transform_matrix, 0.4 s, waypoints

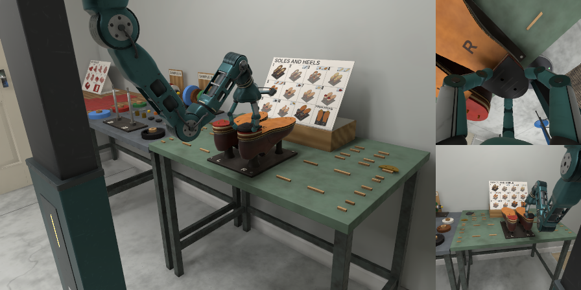R 516 -60 181, 0 -1 -100, -98 -20 0, 66, tips 0 -40 152, 35 20 152, -38 22 152. Base. Camera -361 -837 553, 64 69 -35, 72 -70 -6
matrix: 0.203 -0.979 -0.003 0.516 -0.979 -0.203 -0.006 -0.060 0.006 0.005 -1.000 0.181; gripper: 0.066; thumb: 0.000 -0.040 0.152; index: 0.035 0.020 0.152; middle: -0.038 0.022 0.152
base: 0.000 0.000 0.000

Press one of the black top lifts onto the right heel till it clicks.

matrix: 0.203 -0.979 -0.004 0.516 -0.979 -0.203 -0.006 -0.060 0.005 0.005 -1.000 0.175; gripper: 0.052; thumb: 0.000 0.000 0.134; index: -0.013 -0.004 0.122; middle: 0.012 -0.005 0.121
